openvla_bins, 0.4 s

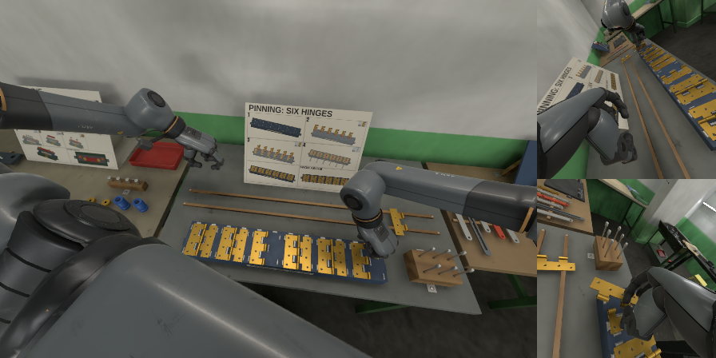R 285 184 583, 0 50 86, 67 64 -37, 0, tips 16 37 108, 25 54 109, 6 45 64, -13 42 57. L -190 -37 640, -2 64 77, -100 2 -4, 15, tips 17 -24 108, 26 -68 109, 6 -44 75, -13 -40 67. Base. Head 26 54. Camera 675, 0 -59 -81

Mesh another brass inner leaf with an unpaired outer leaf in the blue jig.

130 154 123 118 109 75 0 128 128 128 128 128 128 128 128 128 128 128 128 128 128 128 128 128 128 42 128 128 128 128 128 128 128 128 128 128 128 128 128 128 128 128 128
